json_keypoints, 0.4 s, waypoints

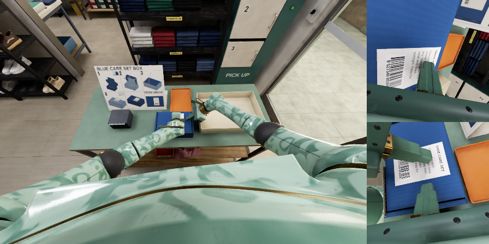R 475 -89 894, 7 64 -76, 99 -11 0, 0. L 488 -22 895, 71 -7 -70, 70 -7 71, 0. Base. Camera 85 -9 1546, 49 -6 -87, -13 -99 0
{"right": {"points": [466.0, -166.6, 985.8, 464.7, -88.2, 894.4, 484.6, -90.4, 894.4]}, "left": {"points": [402.2, -12.6, 978.8, 494.5, -22.3, 902.0, 480.5, -20.9, 887.7]}, "base": [0.0, 0.0, 0.000]}

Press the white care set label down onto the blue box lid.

{"right": {"points": [465.8, -166.0, 981.4, 464.1, -88.3, 889.5, 484.0, -90.3, 889.6]}, "left": {"points": [347.9, -7.0, 974.3, 439.7, -16.4, 897.0, 425.5, -14.8, 882.5]}, "base": [-0.1, 0.0, 0.001]}
